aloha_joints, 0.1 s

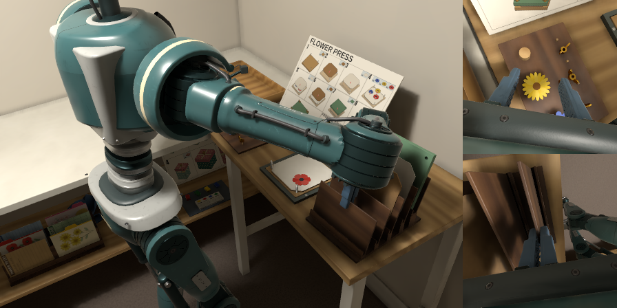R joints 73 72 -99 105 -94 78 129, 345 -369 106, -23 2 -97, -97 9 23, 4. L joints 36 49 -62 99 -122 43 -4, 495 169 67, 42 -44 -79, -72 -69 1, 59. Torso joints 489. Base. Camera -261 -784 793, 45 66 -60, 78 -61 -9
[0.633, 0.861, -1.074, 1.723, -2.127, 0.742, -0.067, 0.54, 1.272, 1.261, -1.722, 1.837, -1.635, 1.358, 2.244, 0.03, 0.489, 0.000, 0.000, 0.000]

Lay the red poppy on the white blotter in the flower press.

[0.633, 0.862, -1.074, 1.725, -2.128, 0.743, -0.065, 0.54, 1.270, 1.265, -1.723, 1.848, -1.649, 1.349, 2.254, 0.18, 0.488, 0.000, 0.000, 0.000]
